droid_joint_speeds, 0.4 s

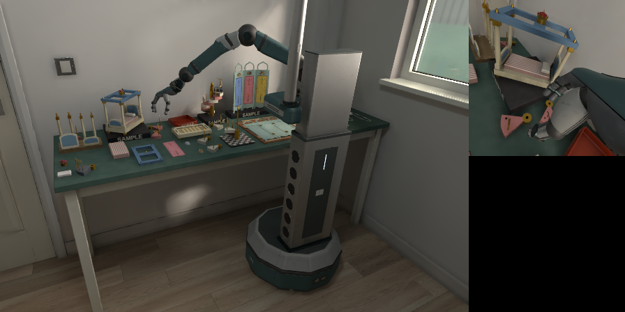R joints -61 56 74 9 32, 390 661 928, -21 28 -94, 81 59 0, 62, tips 15 8 124, 22 85 125, 4 85 125. Torso joints 672. Base. Camera -1225 979 1479, 81 -38 -45, -41 -91 3

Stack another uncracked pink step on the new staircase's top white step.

[-0.01, 0.16, -0.31, 0.15, 0.01, 0.35, 0.000, 0.000, 0.000, 0.000, 0.000, 0.000, 0.000, 0.000, 0.000, 0.000, 0.000, 0.000, 0.000]
